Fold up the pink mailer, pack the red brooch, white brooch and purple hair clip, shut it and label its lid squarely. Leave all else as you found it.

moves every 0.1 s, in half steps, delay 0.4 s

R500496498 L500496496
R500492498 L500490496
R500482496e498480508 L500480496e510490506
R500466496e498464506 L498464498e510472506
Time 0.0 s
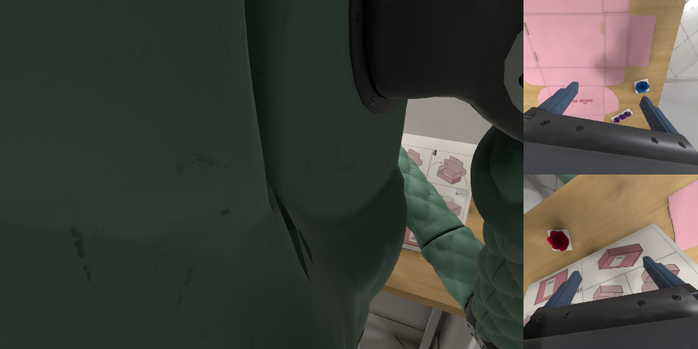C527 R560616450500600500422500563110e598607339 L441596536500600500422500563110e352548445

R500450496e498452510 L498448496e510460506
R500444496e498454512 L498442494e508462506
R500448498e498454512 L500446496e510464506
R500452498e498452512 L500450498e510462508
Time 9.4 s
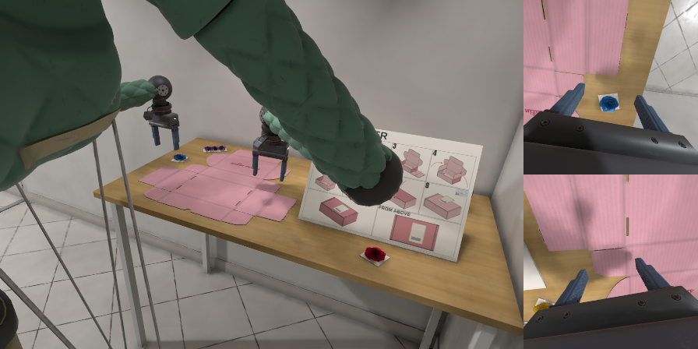C527 R509631508496600502405496530085e550567386 L416623547503600498415504553089e311577475

L521504491
hold
hold
hold
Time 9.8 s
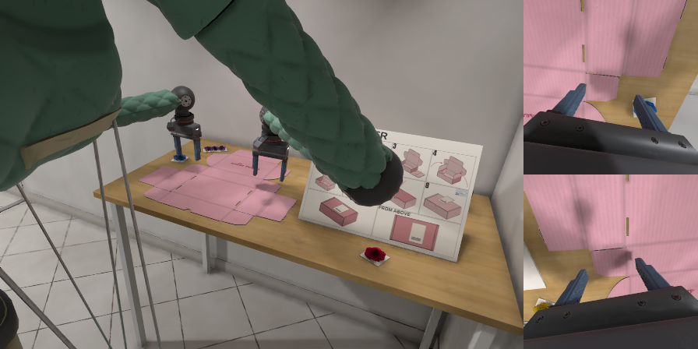C527 R509631508496600502405496530085e550567386 L437630542504600498416504554085e327582475

hold
R499496498 L496496498
R499494498
hold
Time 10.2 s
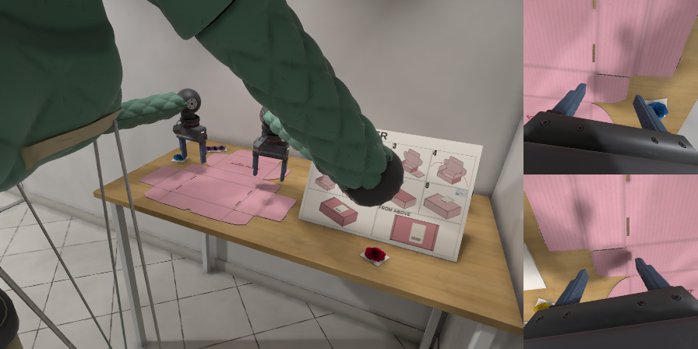C527 R509631508496600502405496530085e550567386 L440631541504600498416504555085e330583475

L499496498
hold
hold
R496530498 L503528498
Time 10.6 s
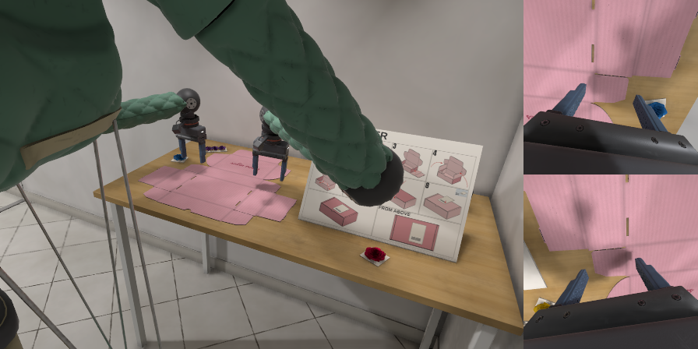C527 R509631508496600502405496530085e550567386 L439631541504600498416504555085e329583475

R494558499 L506558498
R494558499e481512515 L505558496
R498530501 L500530500
R500510500 L499510498
L499502498
hold
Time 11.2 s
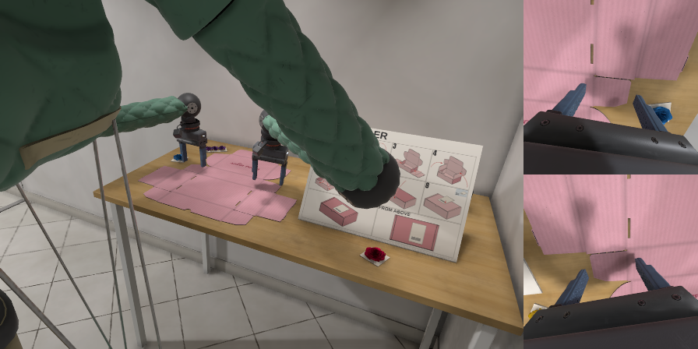C527 R508637508496600502405496530085e548569386 L440637540504600498416504555085e331584474

hold
R496498498 L500498497
R494496499 L502496496
R493494500 L506494495
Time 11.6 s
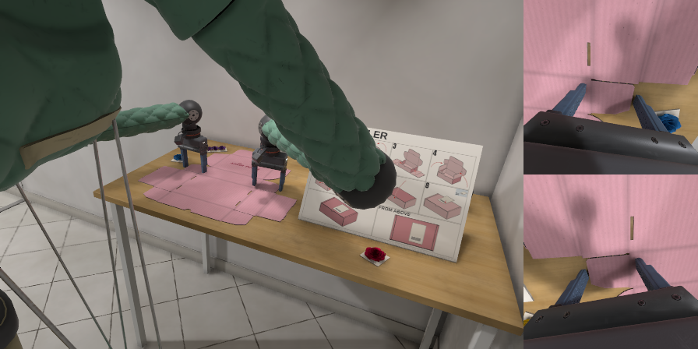C527 R508641508497600502405496530085e547569387 L440641541503600498417504555085e331584473

R491494502 L508494494
R493496500
hold
L502496496500502497500
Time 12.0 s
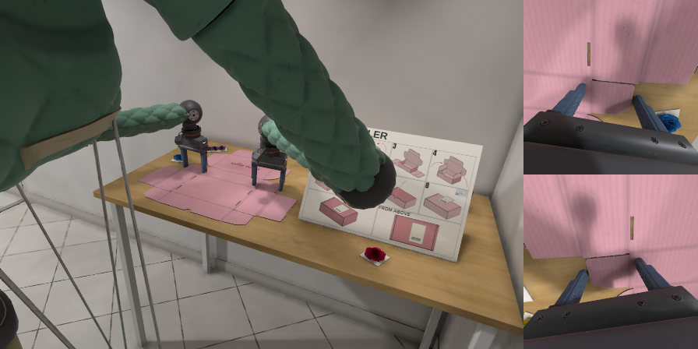C527 R508641508497600502405496530085e547569387 L440641541503600498417503555085e332584473

hold
hold
R494494499513500497500 L505496496511500491500
R494492499530500492500 L505494496524498482500
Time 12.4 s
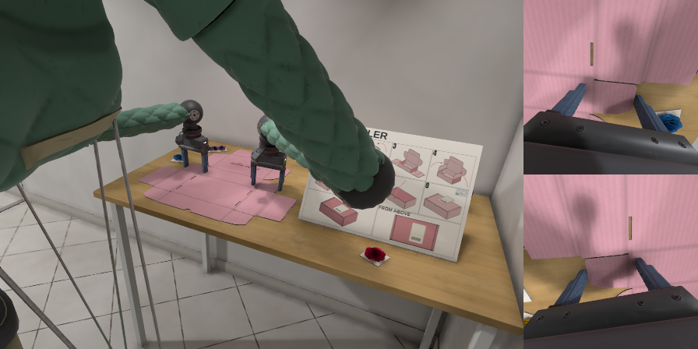C527 R508641508497600502405496531086e547570387 L441641540503600498416503555086e332584473

R494492499538502491500 L504492495532498476500
R493490500538504491500 L502490496530496477500
R496492505526516495500 L506492501519484483500
R499494511510528503500 L509496505504472489500
